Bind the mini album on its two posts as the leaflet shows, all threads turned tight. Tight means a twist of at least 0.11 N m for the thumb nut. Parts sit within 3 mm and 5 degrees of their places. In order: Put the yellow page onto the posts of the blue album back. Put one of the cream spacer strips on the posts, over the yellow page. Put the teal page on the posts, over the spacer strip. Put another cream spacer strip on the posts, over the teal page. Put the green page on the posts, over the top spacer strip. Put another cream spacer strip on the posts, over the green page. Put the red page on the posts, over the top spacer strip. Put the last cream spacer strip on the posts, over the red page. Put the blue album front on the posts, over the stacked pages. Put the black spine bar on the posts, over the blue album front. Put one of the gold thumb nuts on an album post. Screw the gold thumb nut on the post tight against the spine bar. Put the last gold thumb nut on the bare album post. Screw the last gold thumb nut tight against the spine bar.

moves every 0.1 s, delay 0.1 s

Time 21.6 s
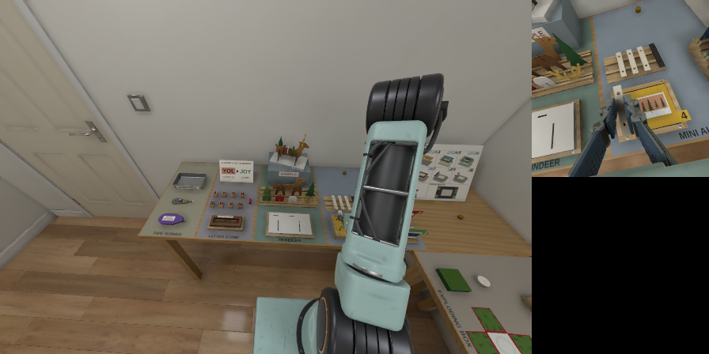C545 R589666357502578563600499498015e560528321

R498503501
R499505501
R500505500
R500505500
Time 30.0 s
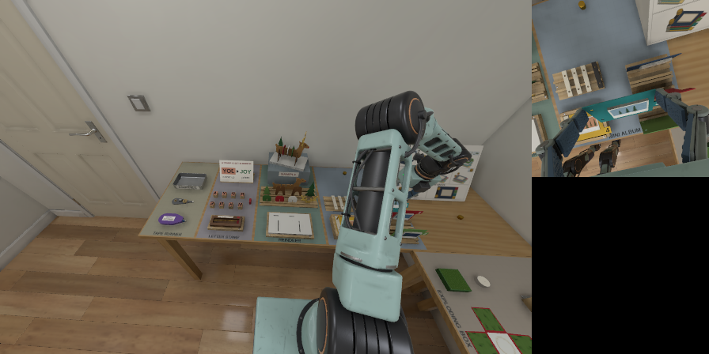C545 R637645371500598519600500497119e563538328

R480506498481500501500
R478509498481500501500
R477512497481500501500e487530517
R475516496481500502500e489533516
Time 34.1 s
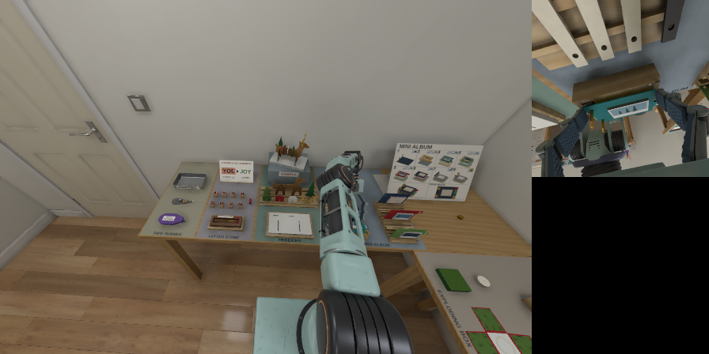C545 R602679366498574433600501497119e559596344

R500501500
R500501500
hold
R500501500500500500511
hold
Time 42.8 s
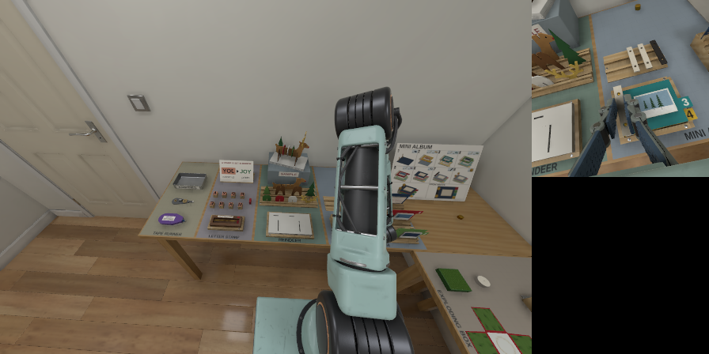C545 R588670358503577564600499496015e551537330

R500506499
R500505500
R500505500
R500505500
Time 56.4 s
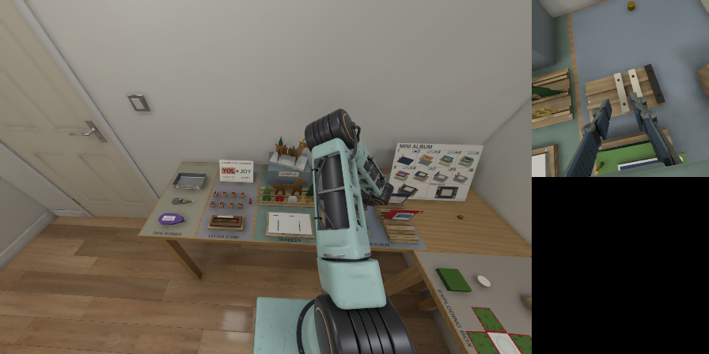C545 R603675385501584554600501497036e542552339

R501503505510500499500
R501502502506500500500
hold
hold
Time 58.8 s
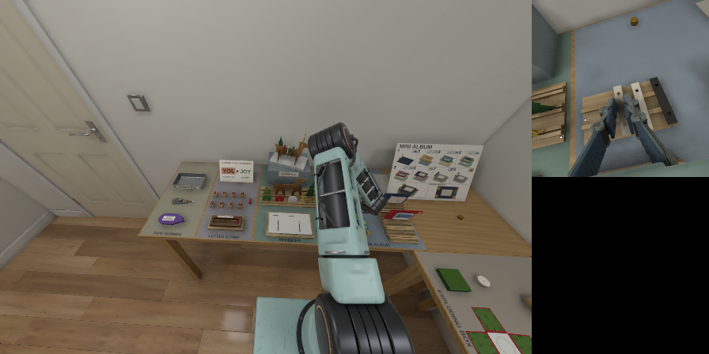C545 R603682393501577564600501497015e545561342

R494469482
R490470471
R487477463500500500500e489474488
R486485459e490481491
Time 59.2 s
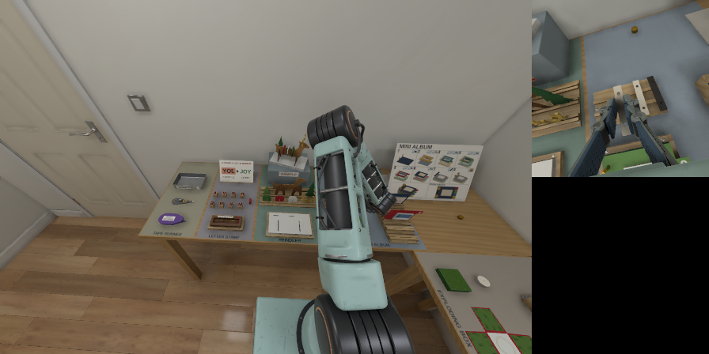C545 R601669386502577564600500497015e542549337

R485493457e495487493
R485499457e497493497
R487502462
R490503469499500500500
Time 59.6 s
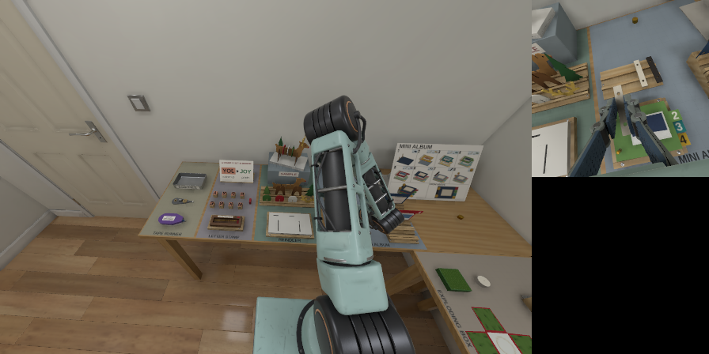C545 R594665365502576565600500497015e539543334

R494503478
R496502487
R498502494
hold
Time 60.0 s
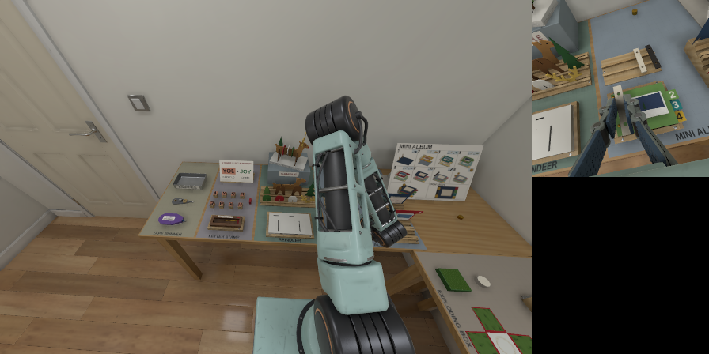C545 R592666357502577564600500496015e540543334

R500500500
hold
hold
R498501501
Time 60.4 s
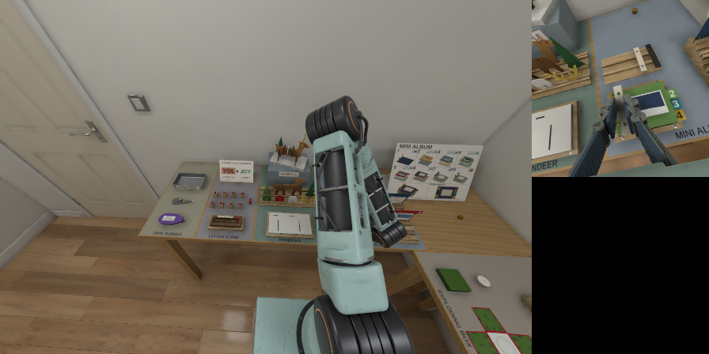C545 R592666356502577564600500497015e540543334

R495501501
R494501501500501499500
R495501502
R495501502
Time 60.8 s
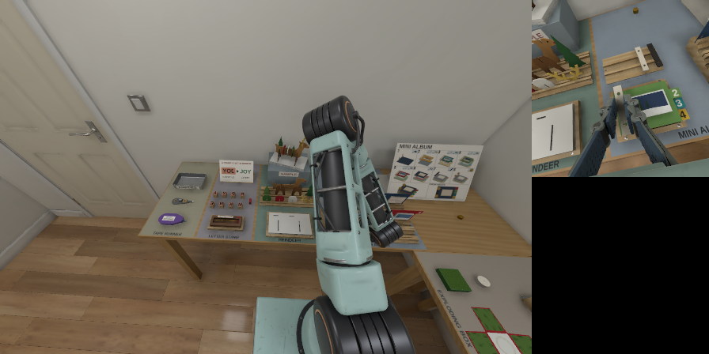C545 R590666357503577564600499496015e538543334

R496501502
R498502501
R499503500
R500504500
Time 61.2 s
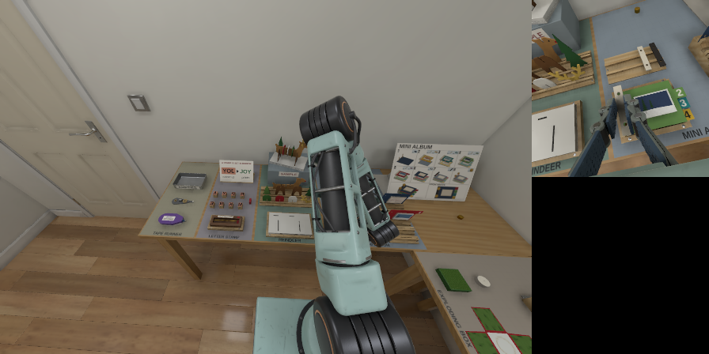C545 R588667357503577564600499496015e537543334

R500505500
R500505500
R500505501
R500505501
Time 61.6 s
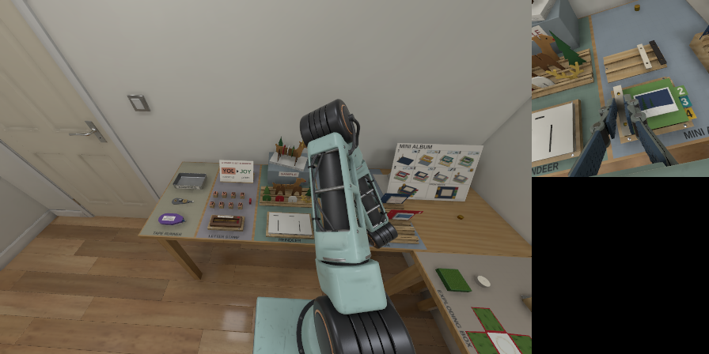C545 R588669357503577564600499496015e537545335

R500505500
R500505499
R500505500e498508504
R500506500
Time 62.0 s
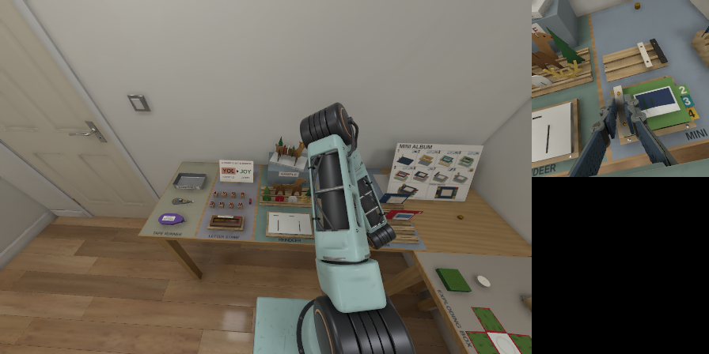C545 R588671358503577564600499496015e538547337

R500506500
R500506500
R500505500
R500506500
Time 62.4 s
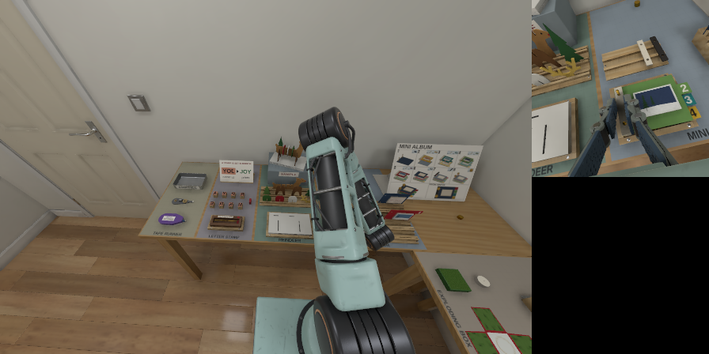C545 R588673358504577564600499496015e538550338

R500500500
hold
hold
hold
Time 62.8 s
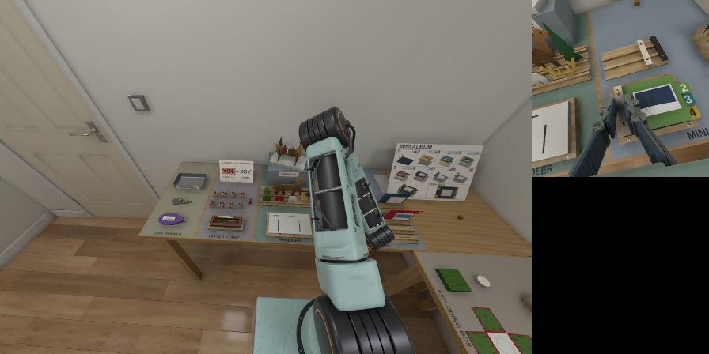C545 R588673357503577564600499496015e538550338

hold
hold
R500500500500500500510
R500500500500500500506
hold
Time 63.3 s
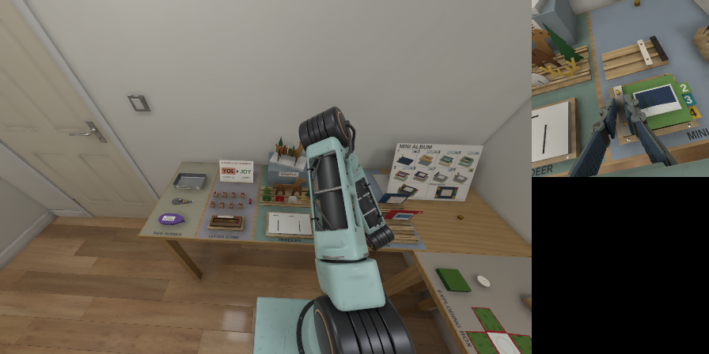C545 R588673357503577564600499496016e538550338

hold
R500497499
R500491498
R504483496
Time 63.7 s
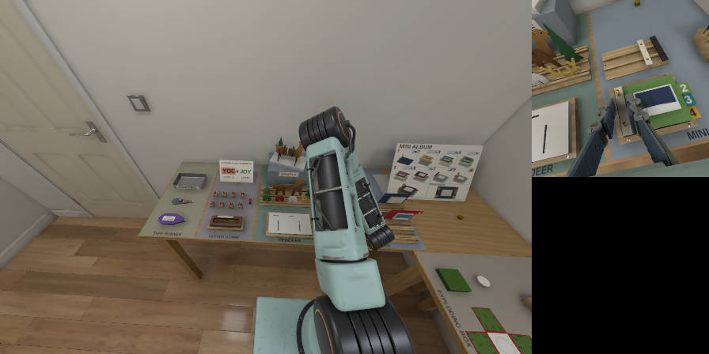C545 R588673357503577564600499496021e538550337

R512475493501500500500
R524477494502500500540
R539489496503500500540e530503501
R548499499503499500540e539517506
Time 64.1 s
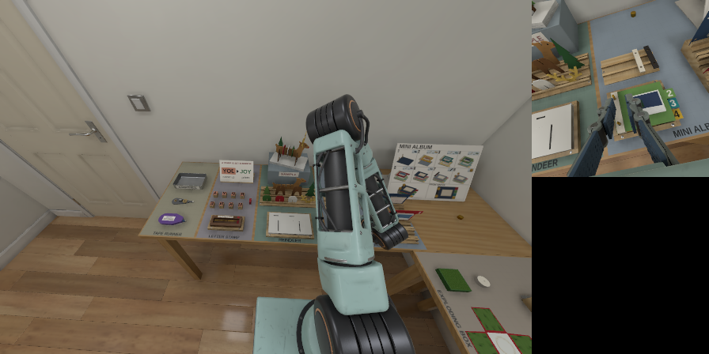C545 R594664355504576565600499495023e542542334

R551502499504499500540e544519504
R550501499504500500540e542518501
R550502499504500500540e542518498
R550502499504500499540e540518496
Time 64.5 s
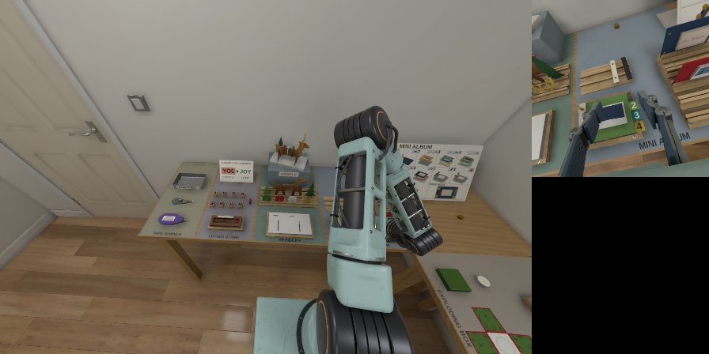C545 R612663355503573568600500497066e559549336

R550502498504500499540e538519494
R549501499503500500536e537518491
R550502499503500500500e536517489
R548502499504500499500e534518488
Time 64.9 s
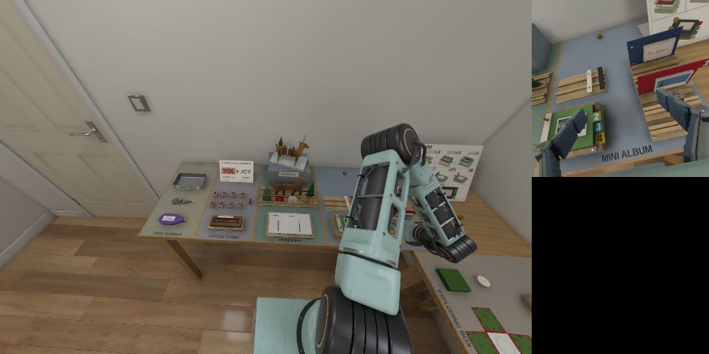C545 R637664355501569573600500498130e577558333

R544502499504501499500e531517487
R535501500e523513489
R523500500502501499500e515509492
R512500500501500499500
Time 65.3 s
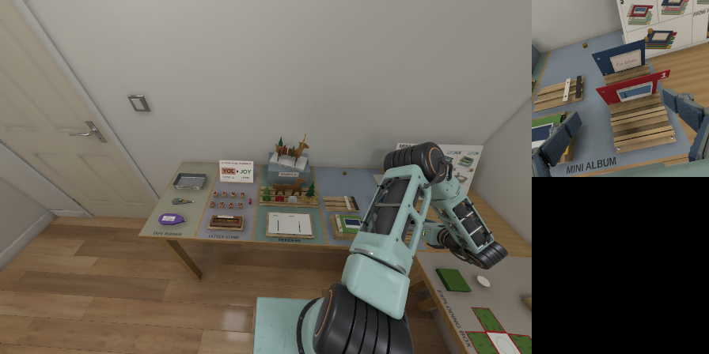C545 R656666355501565576600501498138e591565328

R505500500
hold
hold
hold
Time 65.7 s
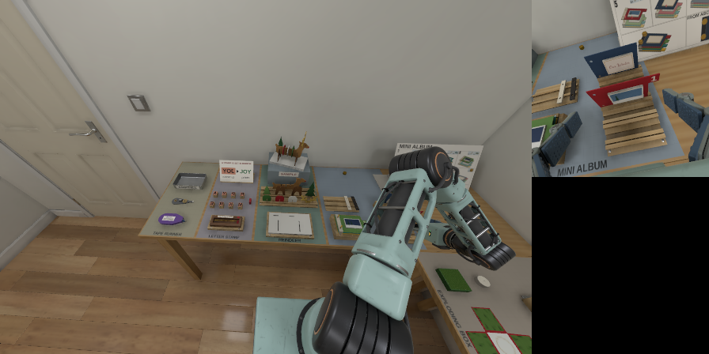C545 R659665355501565576600500498138e593566326

R500504504
R501508509500501500500
R501514516
R501516521
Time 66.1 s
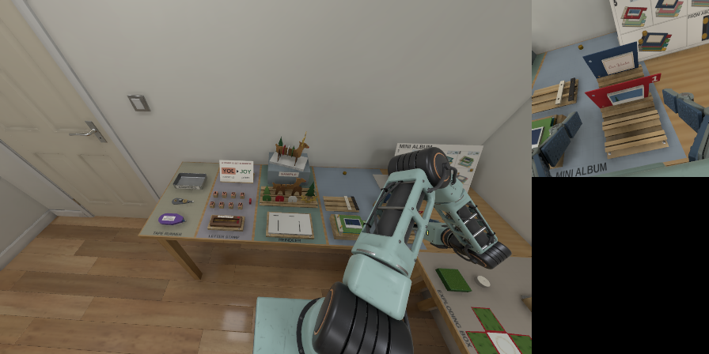C545 R660667357502565576600500497138e593567327

R501514518
R501510511
R501505505e498506503
hold
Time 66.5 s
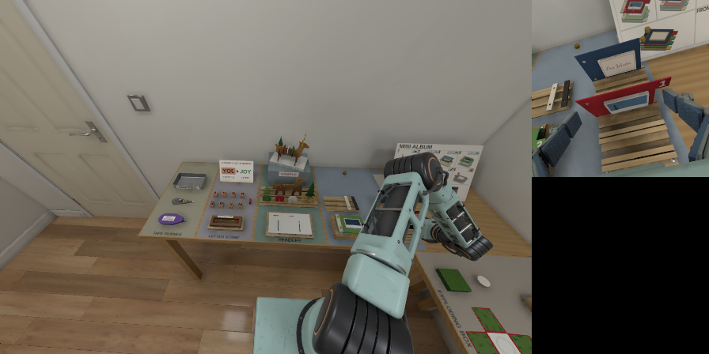C545 R660673364502565576600500497138e593572328

R499500500
R499500500500500500474
hold
hold
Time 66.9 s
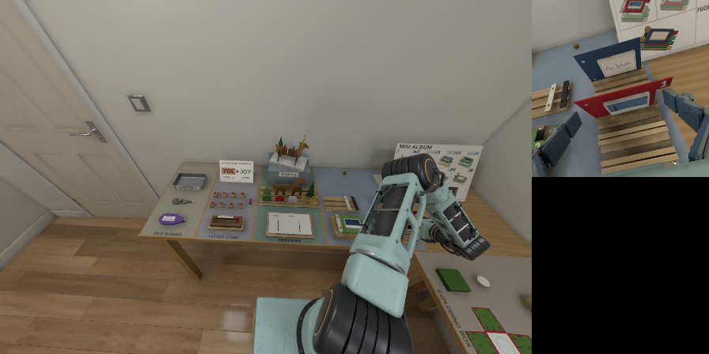C545 R660674365502565576600500497138e593573329

hold
hold
hold
R500499500
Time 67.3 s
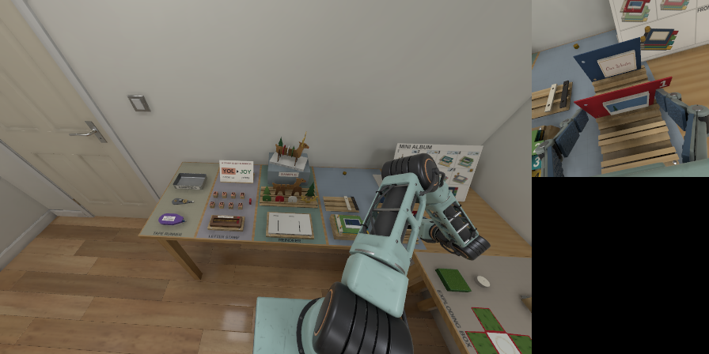C545 R660674365502565576600500497119e593573329

R500494500500500500492
R499487500
R496476500497500501500
R492465500494500501500e479472506
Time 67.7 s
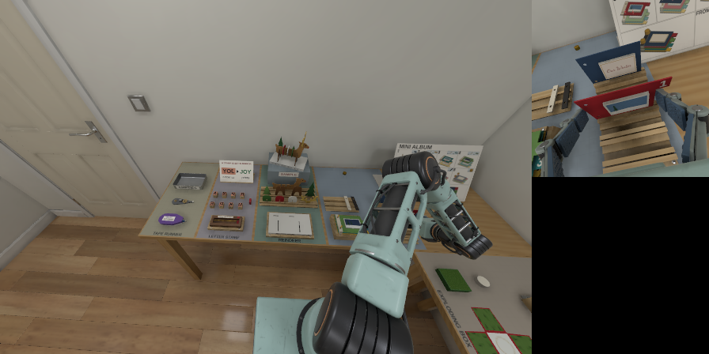C545 R660671365502565576600500497119e592570329

R485457499490500501500e466464509
R479457500487500501500e460462508
R478470500483500501500e458471509
R478485499481499501500
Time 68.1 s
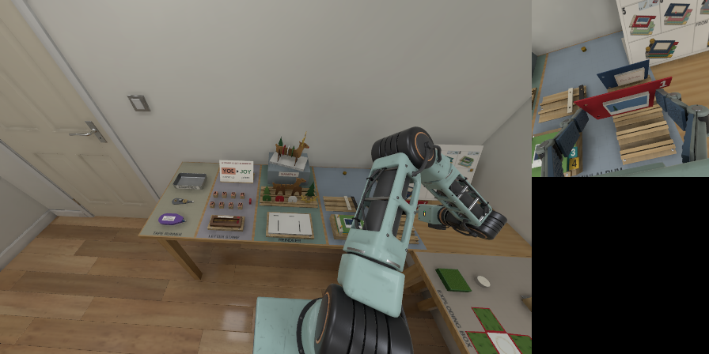C545 R655656364502573569600500496119e579556331

R479496500481499501500
R481502499481500501500
R481504499480500501500
R481504499480500501500e473514513
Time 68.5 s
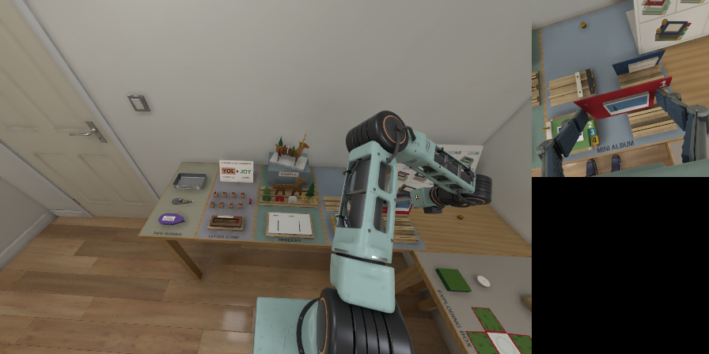C545 R644650364501590543600500497119e564551335

R480504499481500501500
R480505499481500501500
R480504499481500501500
R480505499481500501500
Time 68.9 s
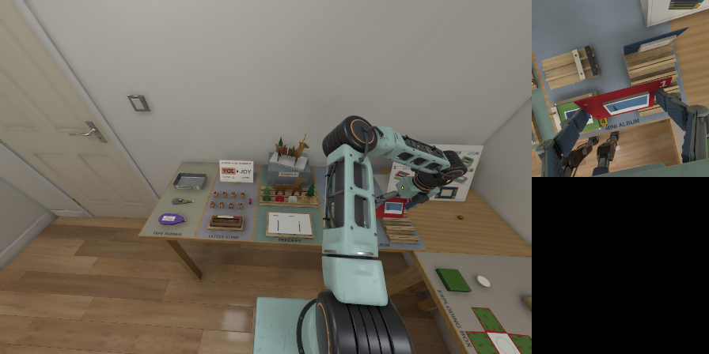C545 R637652363501598519600500496119e552557340

R478507499481500502500
R478508499481500502500e489527508
R476510498482500502500
R473514498482500501500
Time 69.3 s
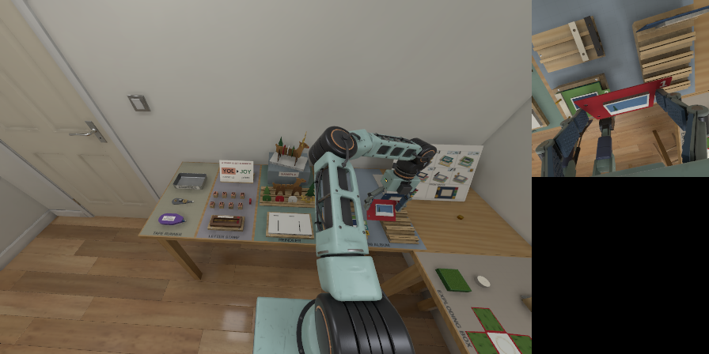C545 R627654362500599486600500496119e546567344

R472515498481500501500
R472516499481499502500
R472516499481500502500
R472515498482500502500
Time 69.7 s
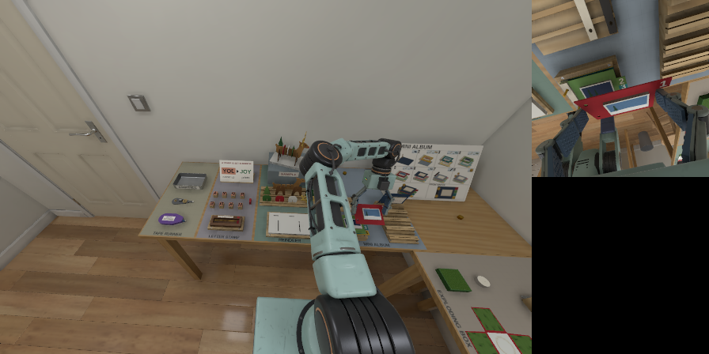C545 R615661361499591458600500497119e542579346

R474514498483500501500
R479512499486500501500
R486509499490501501500
R491505500494501501500
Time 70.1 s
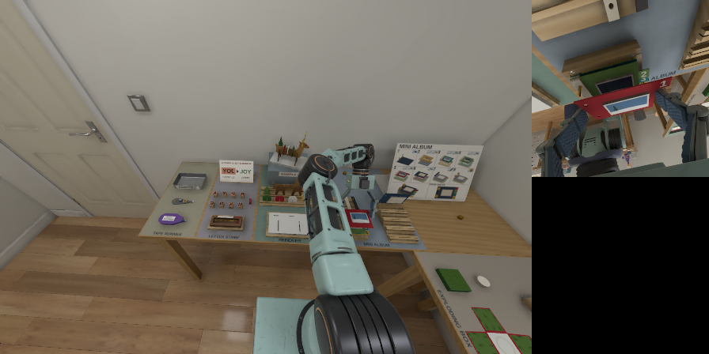C545 R605666360499579438600499497119e543590346

R496502500
hold
hold
hold
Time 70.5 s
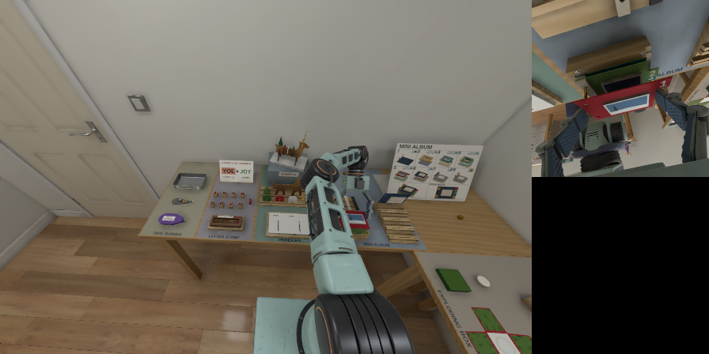C545 R601668360498574432600500496119e545593346

R500501500
R500503500500500501500
R500504501
R501504501
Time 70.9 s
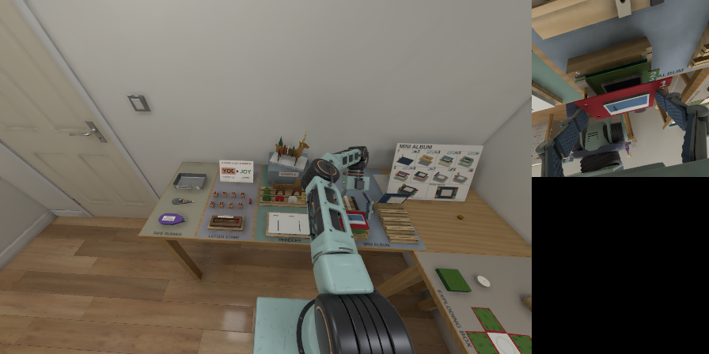C545 R602669360497574433600501496119e545593346

R500503500
R500504500
R500505500
R500505500e501506500
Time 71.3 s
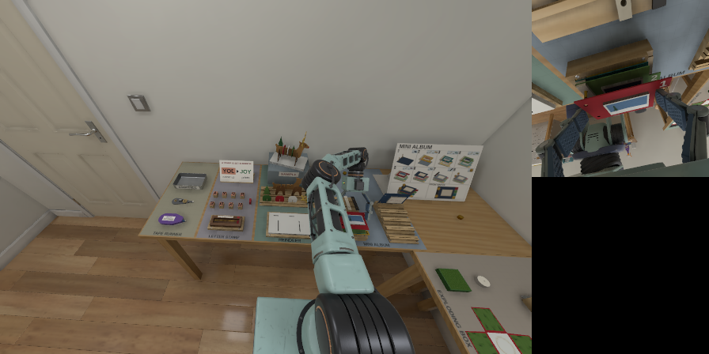C545 R602670361497574433600501496119e546594346

R499505500e499507500
R500506500500500500500
R500506500
R500505500
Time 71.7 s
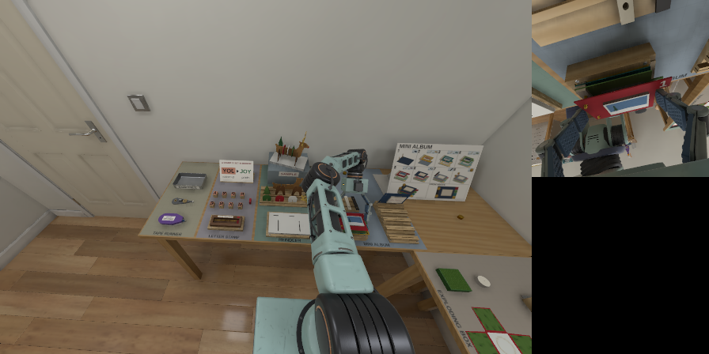C545 R602672360497574432600501496119e547596346

R500505500
R500506500
R500500500500500500500
hold
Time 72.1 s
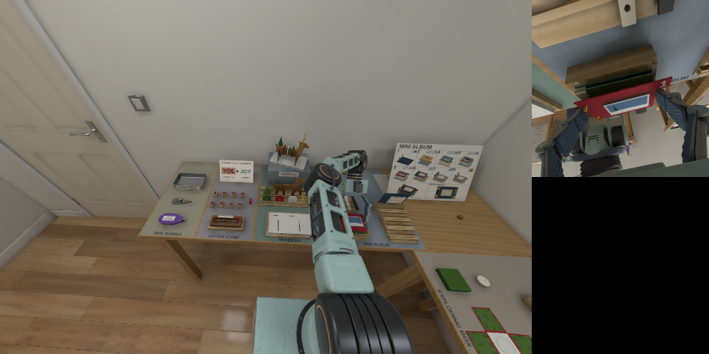C545 R602674361496574433600502496119e548597346

hold
hold
hold
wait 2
R500500500500500499500
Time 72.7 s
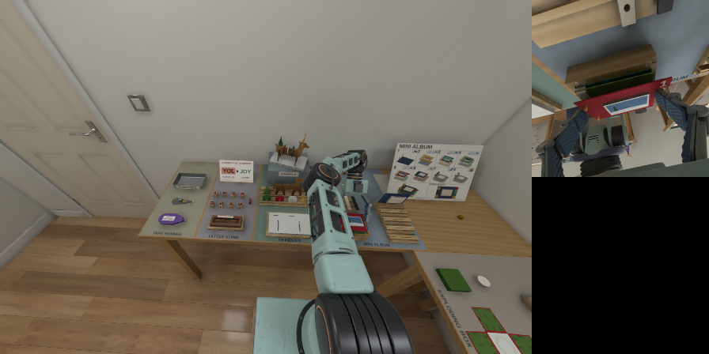C545 R601673360496574433600501496119e547597346

R499499499
R499500499500500499500
R500503500
R500505501
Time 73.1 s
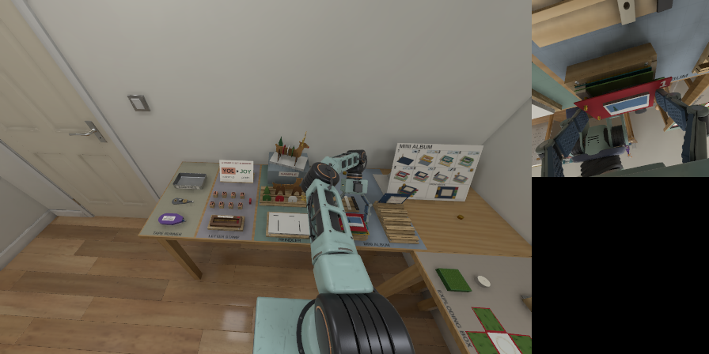C545 R601673360497574433600500496119e546597346

R500505500
R500504500
R500504500
R500503500
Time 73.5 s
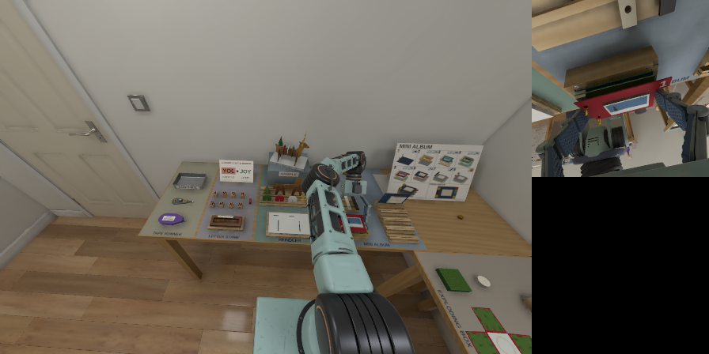C545 R601675360497574433600500496119e547598345

hold
hold
R500501500500500500511
hold
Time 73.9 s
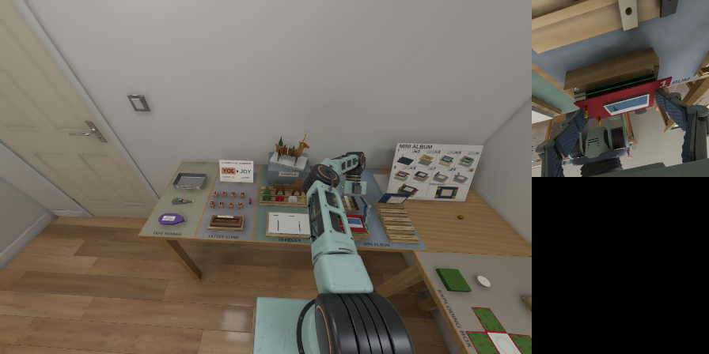C545 R601676360497574433600500496119e547598345

hold
hold
R500498500
R500492502
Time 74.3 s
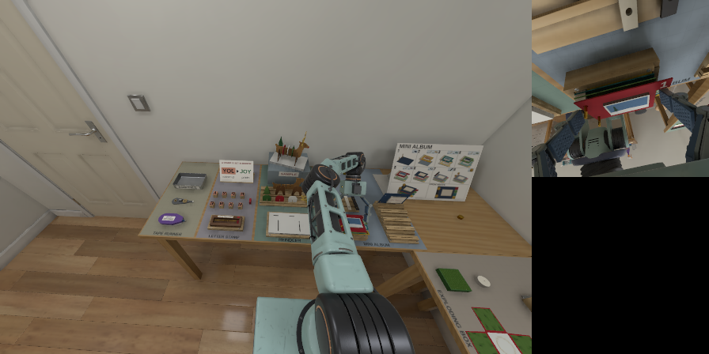C545 R601676360497574433600500496130e547598345

R500485504501500500500
R502477508504500500500
R503475511508500500500
R504486511513500499500
